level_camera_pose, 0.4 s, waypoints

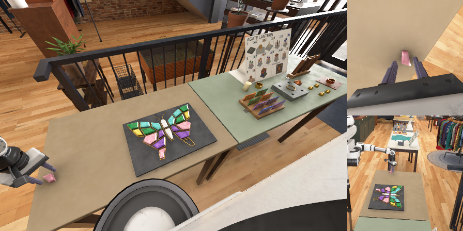R -498 542 154, 0 100 0, -46 0 -89, 42. Base. Camera 573, 0 76 65, 100 0 0
R375635288500600500454500411042 B500500500

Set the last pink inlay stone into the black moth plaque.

R375637288500600500454500411011 B500501500
